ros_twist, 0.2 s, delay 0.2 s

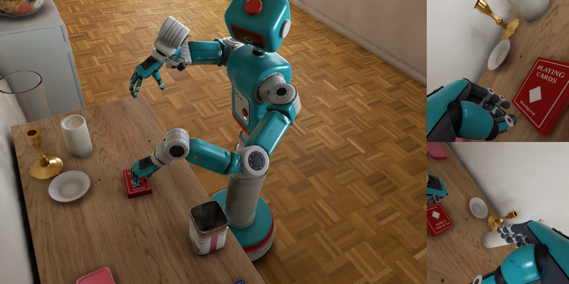R 415 14 242, 0 0 -100, 100 0 0, 63, tips 10 -8 81, 14 69 82, 3 70 83, -8 70 80, -19 69 68. L 498 147 64, 12 -2 -99, -94 32 -11, 4, tips 10 -20 82, 14 -36 83, 2 -32 83, -8 -36 80, -18 -47 72. Camera 645 708 763, -39 -60 -70, -87 48 7

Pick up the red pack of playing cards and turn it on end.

right_twist: {linear: {x: 0.000, y: 0.000, z: 0.000}, angular: {x: 0.00, y: 0.00, z: 0.00}}
right_gripper: {position: 0.063}
right_thumb: {thumb_x: 0.000, thumb_y: 0.000, thumb_z: 0.000}
right_index: {index_x: 0.000, index_y: 0.000, index_z: 0.000}
right_middle: {middle_x: 0.000, middle_y: 0.000, middle_z: 0.000}
right_ring: {ring_x: 0.000, ring_y: 0.000, ring_z: 0.000}
right_little: {little_x: 0.000, little_y: 0.000, little_z: 0.000}
left_twist: {linear: {x: 0.002, y: -0.026, z: -0.011}, angular: {x: -0.26, y: 0.11, z: 0.06}}
left_gripper: {position: 0.059}
left_thumb: {thumb_x: 0.000, thumb_y: 0.111, thumb_z: -0.007}
left_index: {index_x: 0.000, index_y: -0.137, index_z: -0.011}
left_middle: {middle_x: 0.000, middle_y: -0.124, middle_z: -0.010}
left_ring: {ring_x: -0.003, ring_y: -0.132, ring_z: -0.007}
left_little: {little_x: -0.003, little_y: -0.097, little_z: -0.024}
